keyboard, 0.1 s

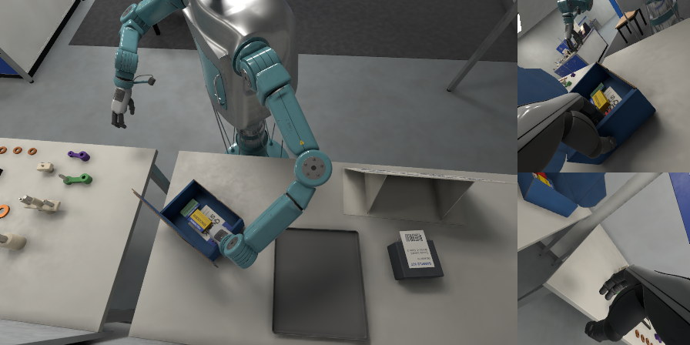R -552 834 659, -25 97 4, -32 -5 -95, 52, tips 15 13 124, 22 80 125, 4 80 126. L -157 915 197, -4 100 -5, 77 0 -64, 12, tips 15 -33 124, 21 -61 125, 4 -61 125. Base. Camera 1791, -4 90 44, 100 5 0

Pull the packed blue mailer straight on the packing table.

R> x1 L> z5 middle 0 2 0
